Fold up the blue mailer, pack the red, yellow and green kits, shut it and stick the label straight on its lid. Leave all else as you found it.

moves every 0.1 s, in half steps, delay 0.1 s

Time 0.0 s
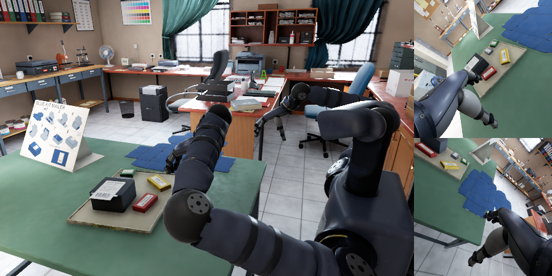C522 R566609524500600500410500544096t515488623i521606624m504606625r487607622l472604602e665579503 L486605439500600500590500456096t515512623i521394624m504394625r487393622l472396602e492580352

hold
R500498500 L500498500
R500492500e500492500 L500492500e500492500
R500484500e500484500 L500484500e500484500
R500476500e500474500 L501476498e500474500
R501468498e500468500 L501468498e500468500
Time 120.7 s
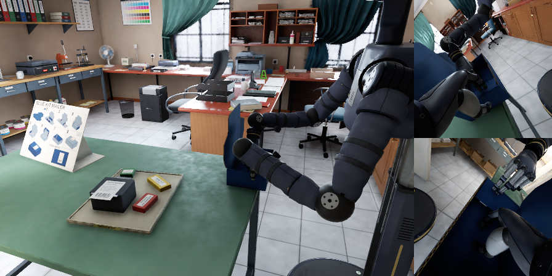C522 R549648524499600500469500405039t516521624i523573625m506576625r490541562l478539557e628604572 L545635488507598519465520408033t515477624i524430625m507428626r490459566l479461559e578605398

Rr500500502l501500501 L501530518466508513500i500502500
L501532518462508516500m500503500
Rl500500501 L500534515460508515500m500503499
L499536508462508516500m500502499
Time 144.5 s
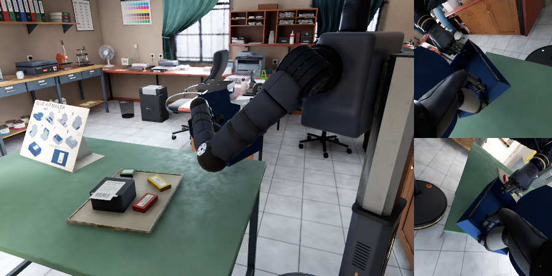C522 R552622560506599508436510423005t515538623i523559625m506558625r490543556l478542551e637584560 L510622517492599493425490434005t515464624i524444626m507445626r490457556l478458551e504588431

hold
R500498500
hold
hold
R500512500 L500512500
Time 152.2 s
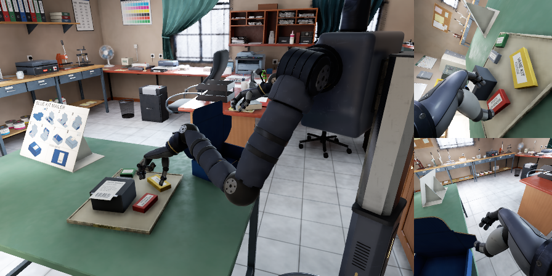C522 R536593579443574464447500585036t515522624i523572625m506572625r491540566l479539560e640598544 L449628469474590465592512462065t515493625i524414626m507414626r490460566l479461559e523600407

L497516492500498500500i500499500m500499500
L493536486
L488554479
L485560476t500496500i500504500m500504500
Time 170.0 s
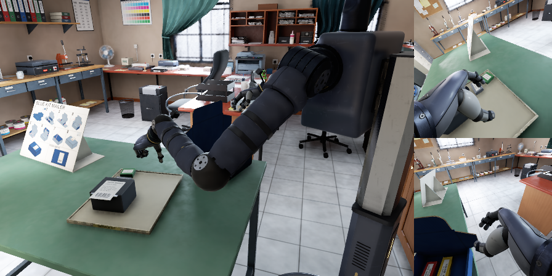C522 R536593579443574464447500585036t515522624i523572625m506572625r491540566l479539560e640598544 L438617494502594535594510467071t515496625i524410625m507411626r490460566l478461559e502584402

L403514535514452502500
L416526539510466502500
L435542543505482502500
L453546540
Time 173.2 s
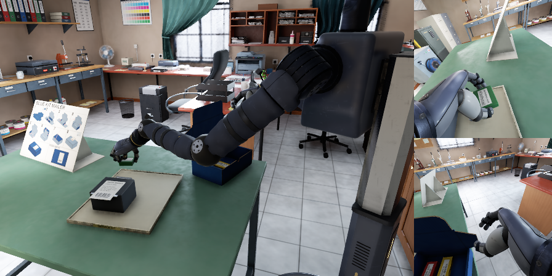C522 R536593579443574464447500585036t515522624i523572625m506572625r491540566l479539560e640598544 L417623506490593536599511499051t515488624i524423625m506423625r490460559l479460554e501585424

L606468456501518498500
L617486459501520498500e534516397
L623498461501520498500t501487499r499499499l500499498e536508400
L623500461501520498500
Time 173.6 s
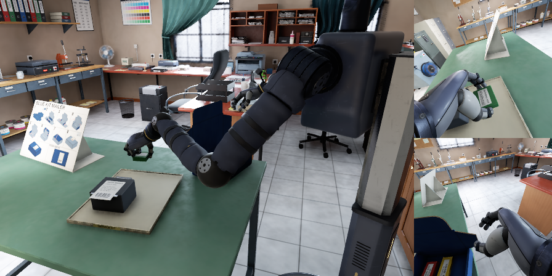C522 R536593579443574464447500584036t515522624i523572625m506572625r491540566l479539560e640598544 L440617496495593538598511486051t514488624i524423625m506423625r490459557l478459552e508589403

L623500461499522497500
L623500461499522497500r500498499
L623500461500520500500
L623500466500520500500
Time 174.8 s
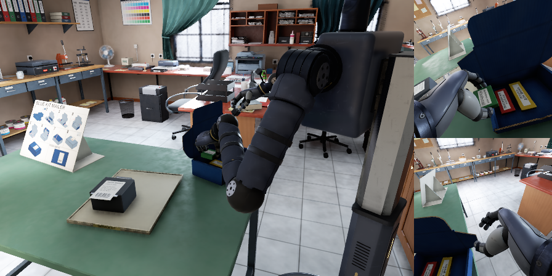C522 R536593579443574464447500585036t515522624i523572625m506572625r491540566l479539560e640598544 L506619510512593536584510446051t514488624i524423625m506423625r490457556l478458551e525600404

L576504603501520498500
L575508602500518500500
L564520592500514500500
L550532578500510500500
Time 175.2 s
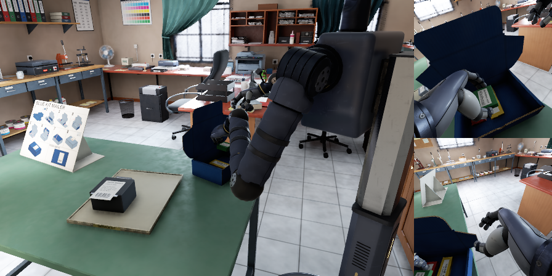C522 R536593579443574464447500585036t515522624i523572625m506572625r491540566l479539560e640598544 L522620532517593533575510435051t514488624i524423625m506423625r490457556l478458551e530604425

L534534557e515502544
L519530535t502487499i499506500e497498525
L506518516e491498509
hold
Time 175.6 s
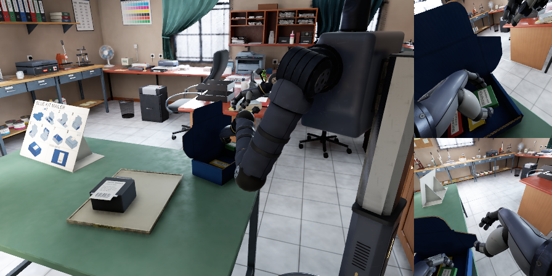C522 R536593579443574464447500585036t515522624i523572625m506572625r491540566l479539560e640598544 L529627543518593533573509432051t515488624i524422625m506423625r490457556l478458551e531604432

hold
hold
L501518498
L501538498
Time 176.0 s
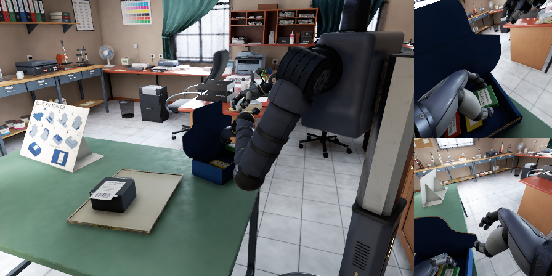C522 R536593579443574464447500585036t515522624i523572625m506572625r491540566l479539560e640598544 L529629543518593533573510433051t515488624i524422626m506423625r490457556l478458551e531605431

L501560498
L501572498
L501570498
L501558498
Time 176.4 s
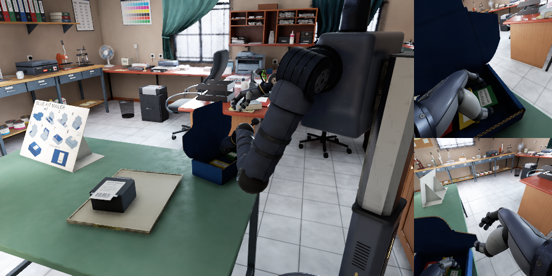C522 R536593579443574464447500585036t515522624i523572625m506572625r491540566l479539560e640598544 L529643543518593533573509433051t515488624i524422626m506423625r490457556l478458551e535606429

L500538500
L500522500t500490499i499505499m500505499
L500510500t500497500i500502500m500501500
Lt500501500i500499500m500499500
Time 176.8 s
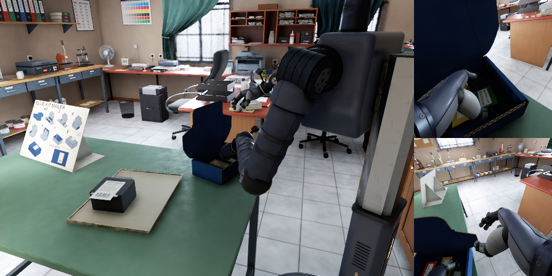C522 R536592579443574464447499585036t515522624i523572625m506572625r491540566l479539560e640598544 L529647543518592533573510433051t516489624i523422626m506423625r490457556l478458551e536606429

R499502502 Lt500502500i500498500m500498500
Lt500504500i500497500m500497500
L501508498500500500500i500497500m500497500
hold
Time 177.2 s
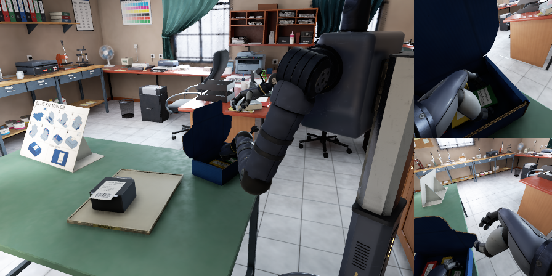C522 R536593579443574464447500585036t515522624i523572625m506572625r491540566l479539560e640598544 L529647543519592533573510433056t516489624i524419626m506419625r490457556l478458551e536606429

Lt499504500
Lt499505500
hold
Lt499506500
hold
Lt499507500
hold
Lt499508500
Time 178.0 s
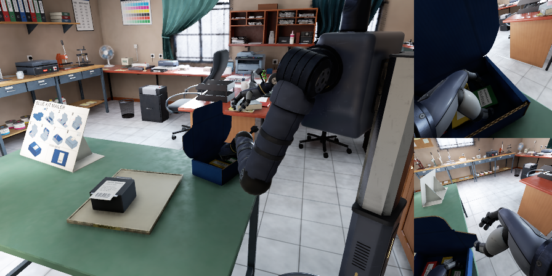C522 R536593579443574464447500585036t515522624i523572625m506572625r491540566l479539560e640598544 L529647543519592533573510433058t516491624i524418626m506418625r490457556l478458551e535606429

hold
Lt498506500
L503496497
L503480497e492496499
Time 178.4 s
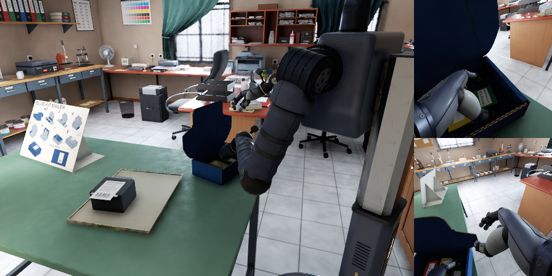C522 R536593579443574464447500585036t515522624i523572625m506572625r491540566l479539560e640598544 L529647543519593533573509433063t515496624i524418626m506418625r490457556l478458551e536606429

L499450497t499500500i500498500m500498500r500501501l500500501
L497422492t500497500i500502500m500503500r500503510l501503508
L491410476501498498500t501488500i500510500m500505500r500503510l501503509
L484410458502496496500t501487500
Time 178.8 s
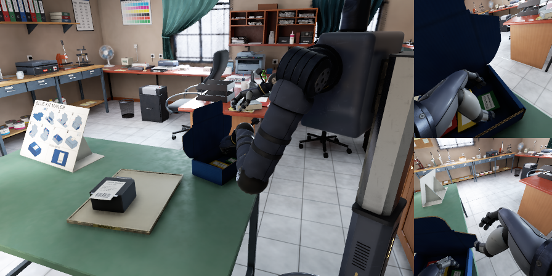C522 R536593579443574464447500585036t515522624i523572625m506572625r491540566l479539560e640598544 L528633541518592534574510433058t515494624i524421626m506420625r490460564l479461557e532605428

L471426434504494495500t500487500i500505500m500505500e470492445
L455442414508492493500t500491500i500502500m500505500e466486419
L443456404509490491500t500497500e467480404
L436462403507488490500t500497500e469470398
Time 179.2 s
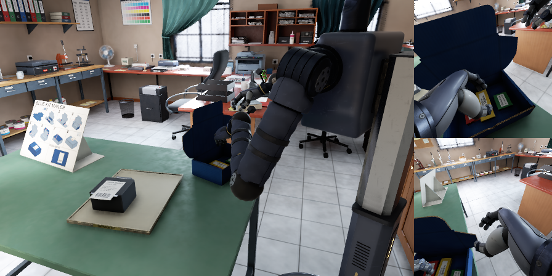C522 R536593579443574464447500585036t515522624i523572625m506572625r491540566l479539560e640598544 L520619524521590539578509438039t515481624i524427626m506427625r490460566l479461560e526602412

L433468406507488490500t500497499i500503499m500502499l500500499e470462396
L430470407509490491500t500499500i500501500m500501500l500499500e471452395
L430470407509490491500t500499500l500499500e472442393
L430468407509488491500i500499500l500500501
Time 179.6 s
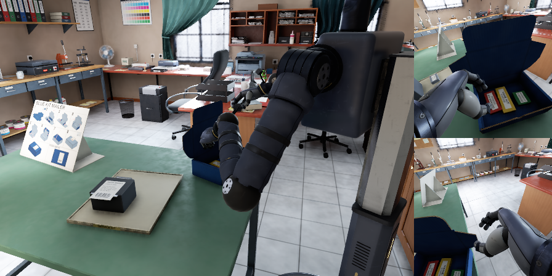C522 R536593579443574464447500585036t515522624i523572625m506572625r491540566l479539560e640598544 L505612504523586546583507445036t515479624i524428626m506428625r490460566l479461559e520592389

L429470409509488491500
L429470415507488490500
L428464450507490490500
L426460495509490491500
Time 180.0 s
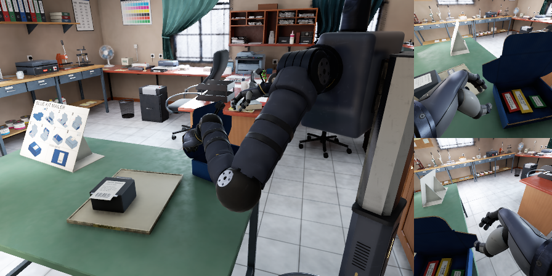C522 R536592579443574464447499585036t515522624i523572625m506572625r491540566l479539560e640598544 L490605488525581553588503453036t515479624i524428625m506428625r490460566l478461560e515577372

L424456536508488493500
L425454563508488493500
L439460562506490492500
L455470546505494494500
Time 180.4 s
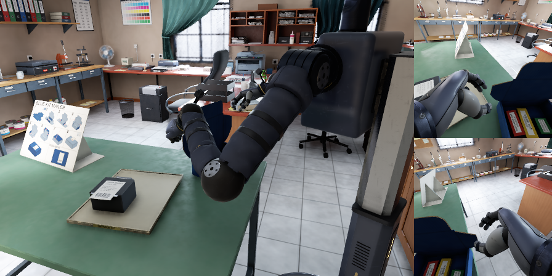C522 R536593579443574464447500585036t515522624i523572625m506572625r491540566l479539560e640598544 L475596499526576560592500460036t515479624i524428625m506428625r490460566l478461560e507579384

L476484524503496497500
L492494507
hold
hold
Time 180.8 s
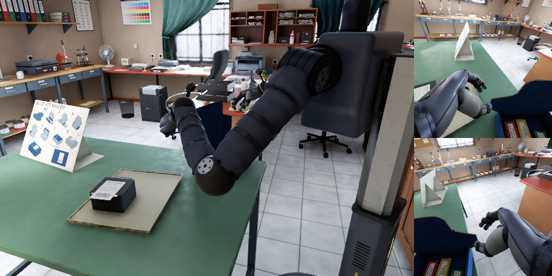C522 R536593579443574464447500585036t515522624i523572625m506572625r491540566l479539560e640598544 L472594502526575561592499462036t515479624i524428625m506428625r490460566l478461560e505580388

R488514497 L506514511
R473528492499498497500 L509528524t500496500i500504500m500504500
R465540486 L512540532m500505500
R464542484t500504500i500496500m500496500 L513542534t500496500i500505500m500505500
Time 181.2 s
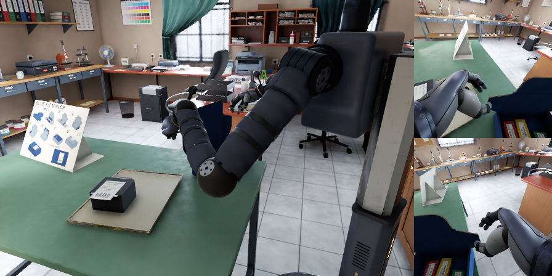C522 R532598577444574463446501584036t515522624i523572625m506572625r491540566l479539560e637599543 L473599506526575561592499462030t515476624i524431625m506431625r490460566l478461560e507584392

R472538483m500495500 L514536528t500496500i500505500m500505500
R480526486t500504500i500496500m500495500 L511524520i500505500m500505500
R489516491t500503500i500496500m500495500 L506514511t500496500i500505500m500505500
R494508495t500503500i500496500m500495500 L502506505t500496500i500505500m500505500
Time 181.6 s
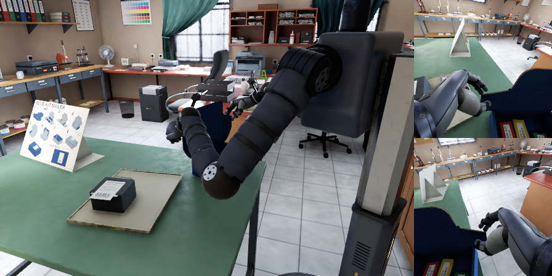C522 R527604574444574464446501584026t515526624i523567625m506567625r491540566l479539560e634600539 L475604511526575561592500462020t515472624i524437625m506437625r490460566l478461560e509588396

Rt500503500i500496500m500495500 Lt500496500i500505500m500505500
Rt500503500i500496500m500495500 L500500500t499496500i500505500m500505500
Rt500503500i500496500m500495500 Lt499496500i500505500m500505500
Rt499504500i500495500m500495500 Lt500496500i500505500m500505500
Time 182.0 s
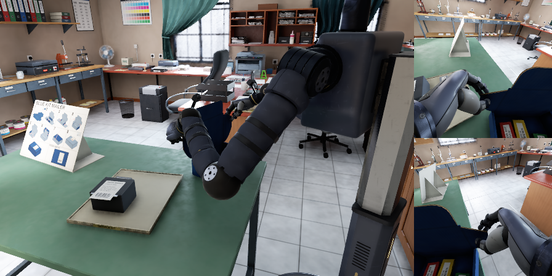C522 R527604574444574464446501584017t516529624i523562625m506560625r491540566l479539560e634600539 L475605511526575561592500462009t515467624i524443625m506443626r490460566l478461560e509588396

Ri500495500m500495500 Lt500496500i500505500m500506500
R501500498t500504500i500495500m500495500 Lt500496500i500505500
R502500496500504500500t500504500i500495500m500495500 L505500498500494500500m500501499
R506500492500510500500t500504500i500495500m500495500 L511500496500488500500t501494498i499502499m500503498l500500499
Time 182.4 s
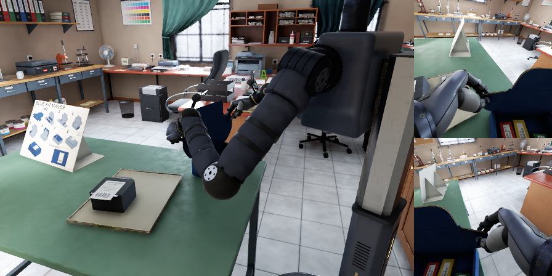C522 R527604574444574464447501585006t515534624i523556626m506555626r491540566l479539560e634601539 L475605511525575562593500463002t515464625i524448626m506447626r490460566l478461560e510588396

R511500485500520500500t500504500i500495500m500500499 L519502493500480500500t501488495i498504497m499507496r500500497l501500497
R514500480500528500500t500504500i500496500m500501499 L526500492500472500500t502484494i498506497m499510495e539532511
R513500477500528500500t500502499i500498499m500496498 L530500492500466500500r500500497l501499497e548538520
R509500480501524503500t501507497i499496498m500491497r499500498l500500498e501514463 L531500494502462501500t503486495m499511495r500500497l501500497e556542527
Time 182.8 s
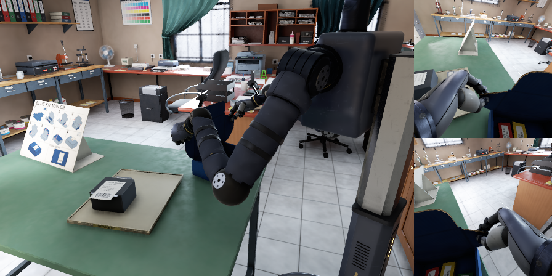C522 R529604571438574474462500593001t514537624i524551626m506555626r491540566l479539560e634604530 L480605509513575565598500481000t514462623i523450624m507446626r490460563l479461557e518595398

R506502476500526504500t502513495i498494497m499488495r500500497l501500497e509512471 L532500497504462500500l501500498
R504502471497528507500t503515495m499489495r500500497e510512469 L536500503506464501500m499511494r500500497l500500498
R504504462496530509500t504514495i499494497m499489495r500500497l501501497e507512459 L541502506511466500500
R503506455497532512500i499493497r500500497e508514449 L545504507513466501500t505488496i499506497m499512494r500499497l500500498
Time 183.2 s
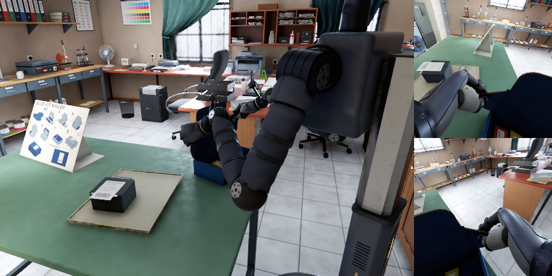C522 R531604567431571487482500598000t514539623i523552625m506552625r490540562l479539556e637607523 L485605508494572569600501508000t514460623i523449625m507447625r490460560l479460554e531603404

R502510448499532517500i498491496l500500498e511514441 L549508509516468503500
R501512445500530520500m499493497r500500497l500500498e514512436 L551512512520470505500i498509497m499509496r500499498l500499498
R492514446499528522500e507510437 L550514520520472505500e576518526
R485516447499526522500t500515494i498491496m499494497r500501497l500501498e499506445 L545514527520474505500t501486495i498510496m499506497r500499498e565512531
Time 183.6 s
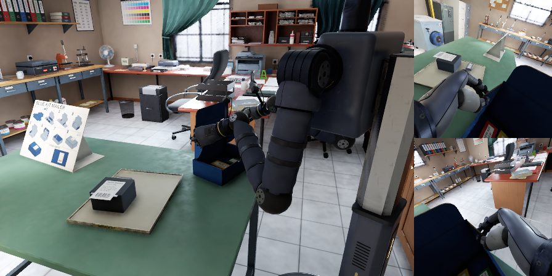C522 R531605558421561506506499600000t517538624i524554626m506551625r490540559l479540554e639609511 L494606510475562574595501531000t517463624i524446626m507450625r490459557l479460552e548608410

R488522449499518517500e509504460 L541520521519480506500t500484494i498509496m499505497l500499499e561508516
R499532449500510515500t497514495l500501498e530502478 L542530508515488505500e555502494
R514544454501500513500t497514495m499490495r499501499e555498505 L546542495512498503500t496484494r499498499l500499499e542496466
R524556461500494511500e567494526 L545552483510506502500
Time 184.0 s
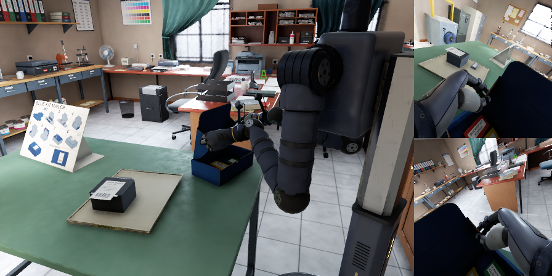C522 R534609551416551517519498598003t519539623i525559627m507555626r490541557l478541552e645610506 L501610509462552576590502544004t519463624i524441627m507447625r490458556l478459551e560609409

R527564470499490508500e568492520 L537558477508510501500t495486495i497515495
R527570479497490507500t499514495r500502499l500501499e561492492 L526562477509510500500
R525572487498490505500e551490479 L519564478509510500500
R523570493498492505500e542490486 L514564478506510501500
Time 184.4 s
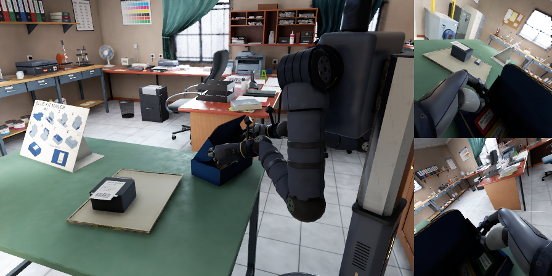C522 R541620547412545514516499599002t518538624i525556626m506554626r490543556l478542551e658608505 L507622503463546581591501541003t514463624i524443627m507447625r490457556l478458551e564606397

R518560499498494505500 L508554482504508502500t502486495
R514548504498496504500i497490497 L504540491504506502500i497514494
R507530503 L502522496t504485495
Rt500516494i498492497m499492496 L500510500
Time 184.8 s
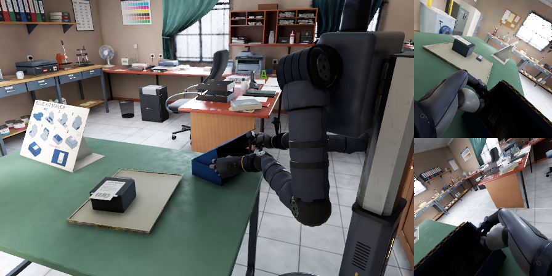C522 R544629547410542513514500599002t518537624i524554626m506552625r490543556l478542550e662607503 L508630500464542583592501539002t513464624i523447625m507448625r490457556l478458551e564605392

Lt504483494i498510496m499506498
hold
Lt503487495i498507497m499504498
Lt501495499i499503499m500501499
Lt500501500i500499500m500499500
Lt500502500i500498500m500497500
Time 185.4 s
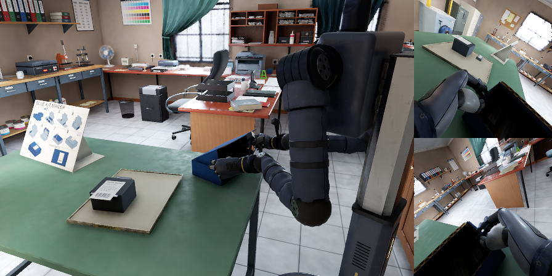C522 R544629547410542513514500599002t519537624i525554626m506552625r490543556l478542550e662607503 L508630500465543583592501539005t513466625i524446625m507448624r490457556l478458551e564605392

Lt500503500i500497500m500496500
Rt499517494m500493498 Lt500504500i500496500m500495500
Lt501507500i501488500m500486501r500502504l500502504
Lt501503500i500490500m500484501l500501503
Lt501501500i500494500m500484502r500502507l501502506
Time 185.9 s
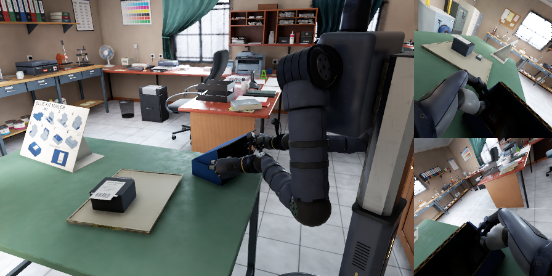C522 R544629547410542513514500599002t519536624i525554625m506552626r490543556l478542550e662607503 L508630500465543584592501538018t514472624i524437625m507441624r490458558l478459553e564605392

Lm500495501r500500504l501500503
Lt501499500m500502501r500500502l500500503
Lm500505500r500500502l500500502
Lt501499500r500500502
